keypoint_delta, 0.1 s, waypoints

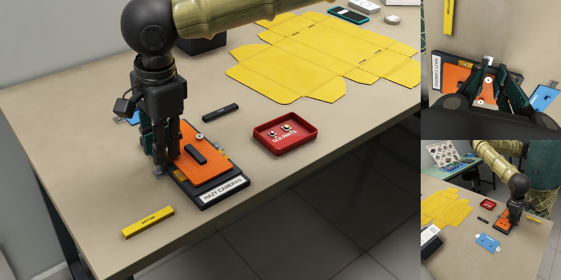R -82 487 562, 0 100 0, -59 0 81, 21. Base. Camera 536, 1 64 77, 100 -1 0

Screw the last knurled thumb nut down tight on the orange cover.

R503501497507499506492499493 B500500500
